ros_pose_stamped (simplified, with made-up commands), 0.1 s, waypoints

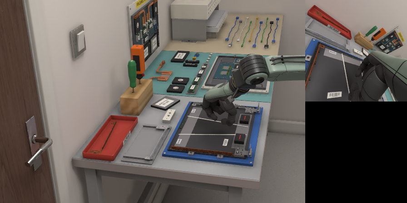R 512 -71 54, -11 -15 -98, 57 -82 6, 8, tips 22 35 129, 24 73 131, 8 52 89, -13 48 79. Base. Camera 883 1237 753, -11 -90 -42, -99 14 -5
pose: {position: {x: 0.5123, y: -0.0709, z: 0.0540}, orientation: {x: 0.952, y: 0.293, z: -0.073, w: 0.056}}
gripper: {position: 0.0083}
thumb: {thumb_x: 0.0224, thumb_y: 0.0354, thumb_z: 0.1290}
index: {index_x: 0.0240, index_y: 0.0735, index_z: 0.1308}
middle: {middle_x: 0.0079, middle_y: 0.0521, middle_z: 0.0895}
ring: {ring_x: -0.0133, ring_y: 0.0482, ring_z: 0.0794}
base: {forward: 0.0000, left: 0.0000, turn_left: 0.000}

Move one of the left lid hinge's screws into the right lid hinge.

pose: {position: {x: 0.5008, y: -0.0087, z: 0.0540}, orientation: {x: 0.957, y: 0.250, z: -0.128, w: 0.079}}
gripper: {position: 0.0050}
thumb: {thumb_x: 0.0223, thumb_y: 0.0381, thumb_z: 0.1289}
index: {index_x: 0.0240, index_y: 0.0703, index_z: 0.1298}
middle: {middle_x: 0.0079, middle_y: 0.0521, middle_z: 0.0885}
ring: {ring_x: -0.0133, ring_y: 0.0482, ring_z: 0.0784}
base: {forward: 0.0002, left: 0.0000, turn_left: 0.000}
